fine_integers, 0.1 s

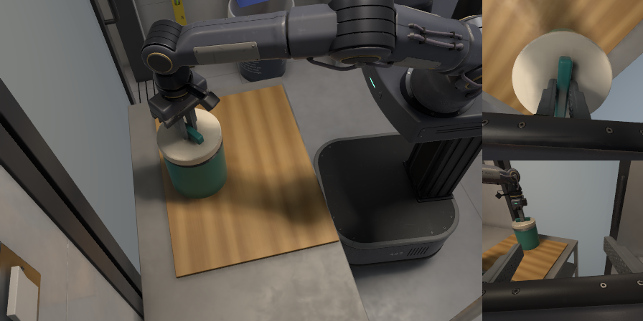R 291 -273 1121, 85 52 -11, 52 -85 0, 110. L 627 220 972, -1 -1 -100, 76 65 -1, 15. Base. Camera 531 801 1685, -1 -56 -83, -99 10 -6
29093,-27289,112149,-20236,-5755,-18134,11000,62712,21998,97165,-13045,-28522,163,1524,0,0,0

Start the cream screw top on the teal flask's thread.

29203,-27278,112128,-20234,-5765,-18136,11000,62700,21881,95973,-17143,-26319,0,0,-3,-4,-1
